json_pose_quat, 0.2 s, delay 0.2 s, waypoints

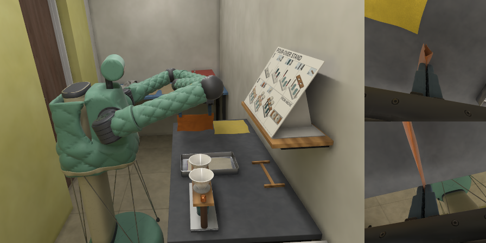R 452 232 992, 0 -4 -100, -5 -100 4, 2. L 654 224 991, 0 -4 -100, -4 -100 4, 2. Base. Camera 398 -1450 1626, 4 93 -38, 100 -6 -6
{"right": {"position": [0.452, 0.232, 0.992], "rotation": [0.020, 1.000, -0.023, 0.002], "gripper": 0.002}, "left": {"position": [0.654, 0.224, 0.991], "rotation": [0.020, 1.000, -0.020, -0.001], "gripper": 0.002}, "base": [0.000, 0.000, 0.000]}

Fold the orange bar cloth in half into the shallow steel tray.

{"right": {"position": [0.458, 0.155, 0.993], "rotation": [0.005, 1.000, -0.021, -0.001], "gripper": 0.000}, "left": {"position": [0.659, 0.146, 0.993], "rotation": [0.001, 1.000, -0.015, 0.000], "gripper": 0.000}}
